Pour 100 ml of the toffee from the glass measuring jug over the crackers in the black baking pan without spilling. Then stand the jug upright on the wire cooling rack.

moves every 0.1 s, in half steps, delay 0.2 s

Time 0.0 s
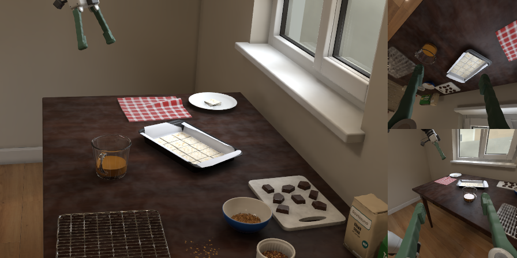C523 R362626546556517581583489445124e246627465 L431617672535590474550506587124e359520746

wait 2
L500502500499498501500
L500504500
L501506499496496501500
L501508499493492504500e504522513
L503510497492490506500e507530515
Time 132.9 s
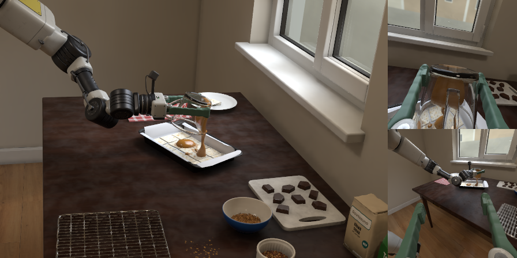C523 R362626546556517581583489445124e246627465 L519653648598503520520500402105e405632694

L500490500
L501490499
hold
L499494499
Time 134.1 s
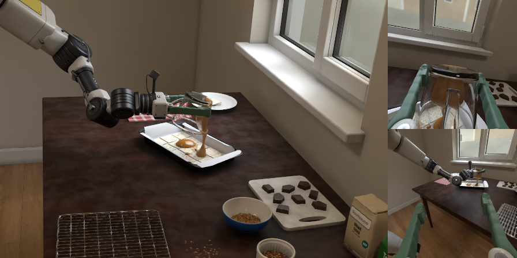C523 R362626546556517581583489445124e246627465 L519652647598503520520500402105e406631693

hold
L501494499
L500492500
L500490500
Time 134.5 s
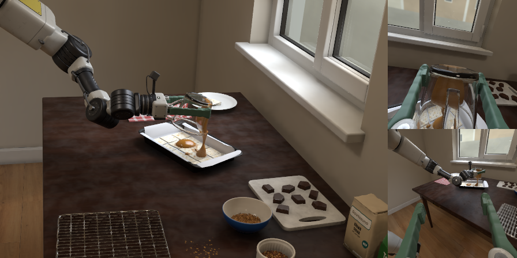C523 R362626546556517581583489445124e246627465 L519653647598503520520500402105e406631693

L500490500
L500490497
L500492497
hold
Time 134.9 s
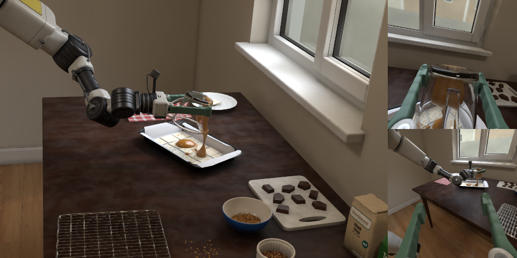C523 R362626546556517581583489445124e246627465 L520651647598503520520500402105e406631693

hold
L499498499
L499500499
L500502497
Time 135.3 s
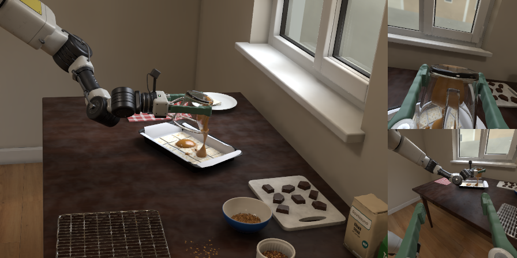C523 R362626546556517581583489445124e246627465 L520651647598503520520500402105e406631693

L501504499
L500504500
L500502500
hold
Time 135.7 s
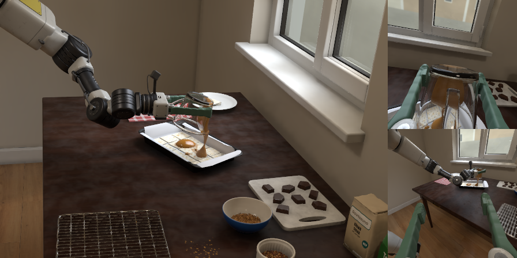C523 R362626546556517581583489445124e246627465 L520652646598503520520500402105e406631692

hold
hold
L500492500
L499490499
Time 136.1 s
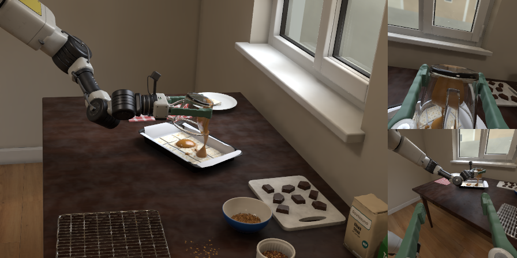C523 R362626546556517581583489445124e246627465 L520653646598503520520500402105e406632692

hold
L500496500
hold
hold
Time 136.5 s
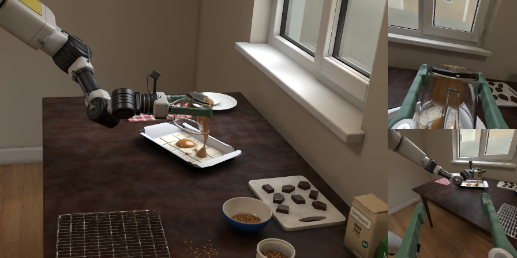C523 R362626546556517581583489445124e246627465 L520652646598503520520500402105e406631692

hold
hold
hold
hold
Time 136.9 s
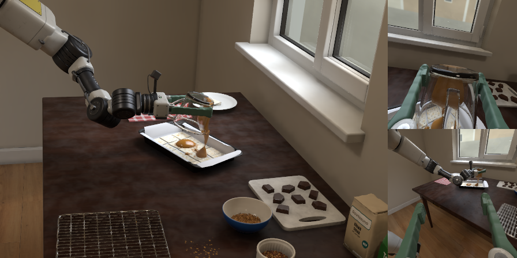C523 R362626546556517581583489445124e246627465 L520652646598503520520500402105e406631692

hold
hold
hold
hold
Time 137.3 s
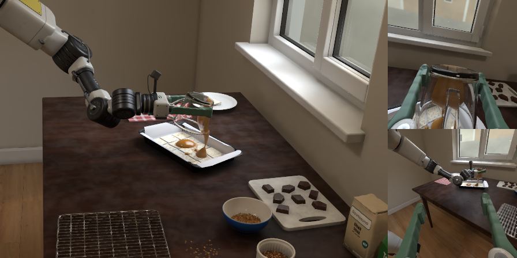C523 R362626546556517581583489445124e246627465 L520652646598503520520500402105e406631692

hold
L499494499
L499492499
L497490500
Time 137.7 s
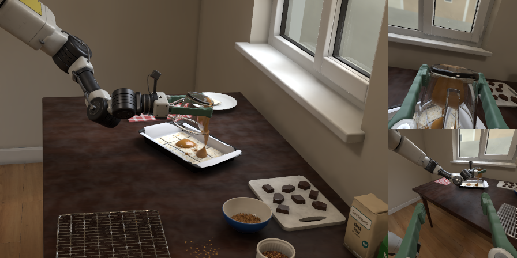C523 R362626546556517581583489445124e246627465 L520652646598503520520500402105e406631692

L499492501
hold
L499498499
L497502500
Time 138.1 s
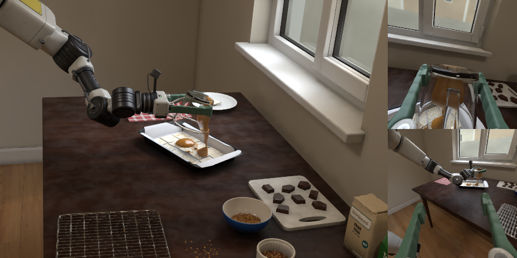C523 R362626546556517581583489445124e246627465 L520651646598503520520500402105e406631692

L497504500
L499504501
L500502500
L500502500
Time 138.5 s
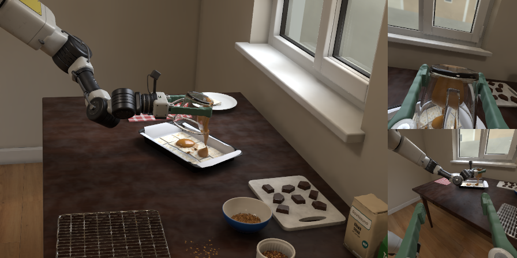C523 R362626546556517581583489445124e246627465 L520652646598503520520500402105e406631692

hold
L497498500
L497494500
L499492501
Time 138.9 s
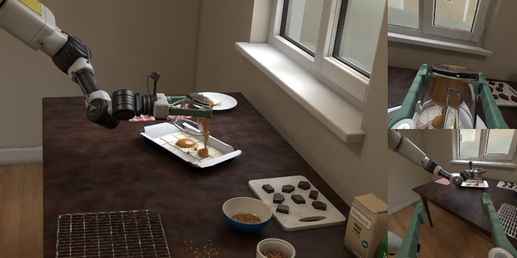C523 R362626546556517581583489445124e246627465 L520653646598503520520500402105e406632692

L499490501
L499490501
L499490501
L499492499e504492504
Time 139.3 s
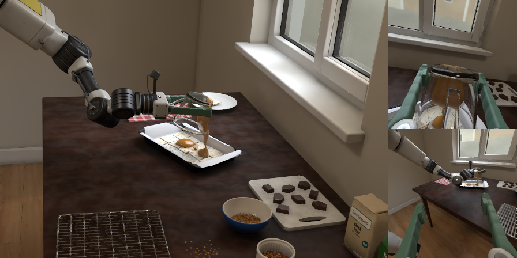C523 R362626546556517581583489445124e246627465 L520652647598503520520500402105e406631692

L499494499e506492503
hold
L500498500
L499500499
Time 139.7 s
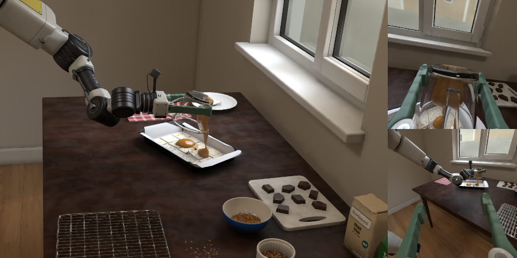C523 R362626546556517581583489445124e246627465 L520651647598503520520500402105e406630693

L497502500
L497504500
L499504501
hold
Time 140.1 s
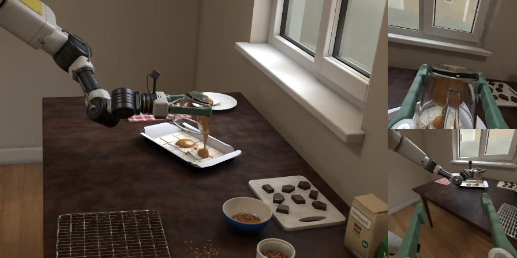C523 R362626546556517581583489445124e246627465 L520652647598503520520500402105e406631693

L499500501
hold
L499496499
L499492499
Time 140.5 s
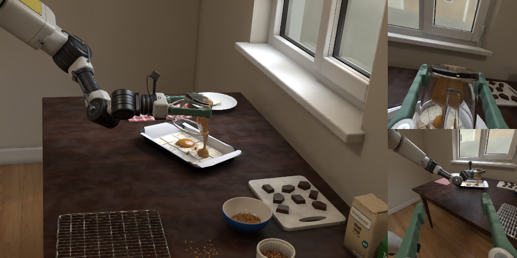C523 R362626546556517581583489445124e246627465 L520653647598503520520500402105e406631692

L499490501
L499490501
L497490500
L499490499
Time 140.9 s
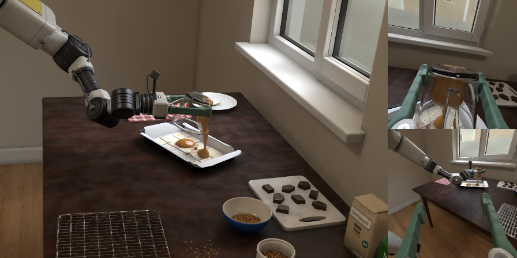C523 R362626546556517581583489445124e246627465 L520652647598503520520500402105e406631693

hold
L500496500
L499500501
L499502501
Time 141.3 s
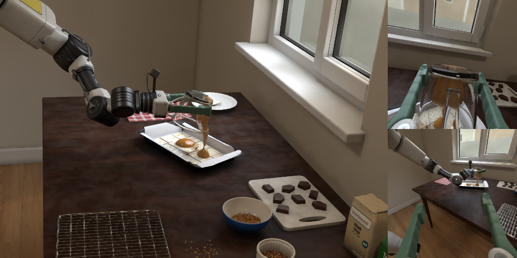C523 R362626546556517581583489445124e246627465 L520651647598503520520500402105e406631693

L497502500
L497502500
L499504499
L500502500
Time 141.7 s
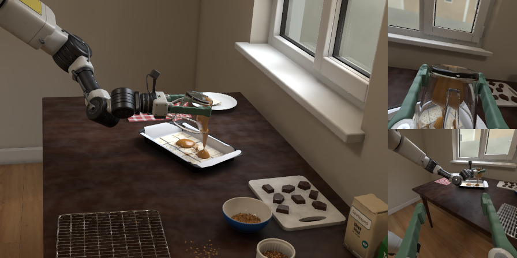C523 R362626546556517581583489445124e246627465 L519652647598503520520500402105e406631693

L499500501
hold
L497494500
L497492500
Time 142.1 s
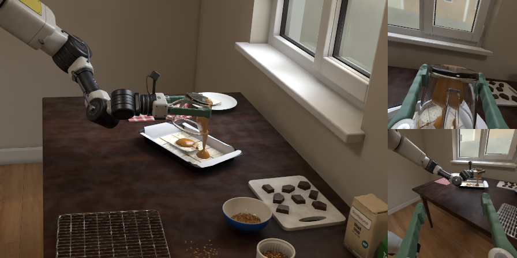C523 R362626546556517581583489445124e246627465 L519653647598503520520500402105e406631693

L500492500
L500492500
hold
hold
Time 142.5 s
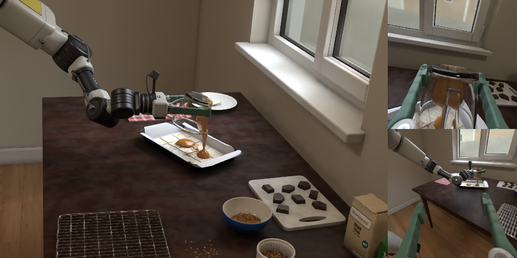C523 R362626546556517581583489445124e246627465 L519652647598503520520500402105e406631693

hold
hold
hold
hold
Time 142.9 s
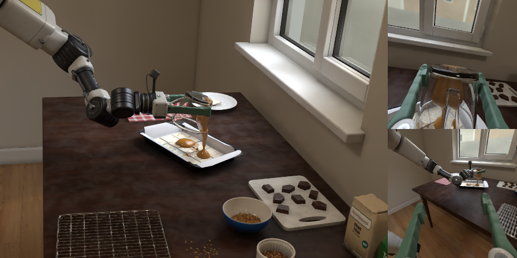C523 R362626546556517581583489445124e246627465 L519652647598503520520500402105e406631693

hold
hold
hold
hold
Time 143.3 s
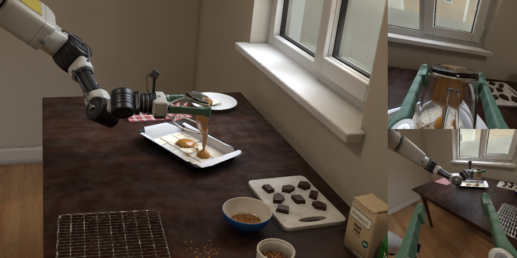C523 R362626546556517581583489445124e246627465 L519652647598503520520500402105e406631693

hold
hold
hold
hold
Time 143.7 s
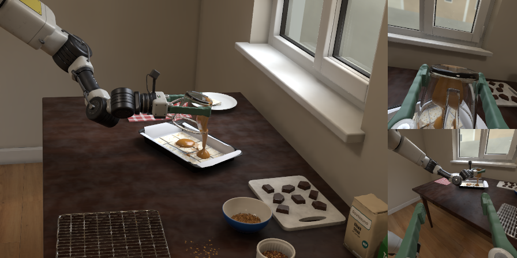C523 R362626546556517581583489445124e246627465 L519652647598503520520500402105e406631693

hold
hold
hold
hold
